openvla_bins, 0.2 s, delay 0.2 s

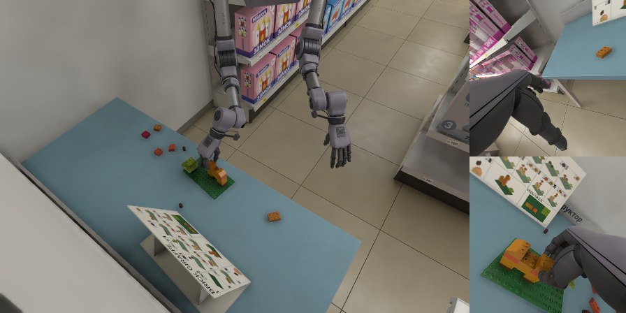R -103 32 1277, 1 63 77, -71 55 -44, 25, tips 14 26 124, 22 66 125, 5 66 125, -12 43 56, -28 40 50. L 393 -10 1205, 4 62 79, -14 -78 61, 96, tips 15 12 123, 26 -105 124, 5 -106 125, -16 -106 122, -40 -102 103. Base. Camera 1121, -4 -61 -79

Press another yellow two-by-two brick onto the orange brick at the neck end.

127 126 122 128 128 128 59 126 108 135 129 138 131 128 138 132 128 128 128 128 128 128 128 128 128 128 128 128 255 128 128 128 128 128 128 128 128 128 128 128 128 128 128 128 128 128 128
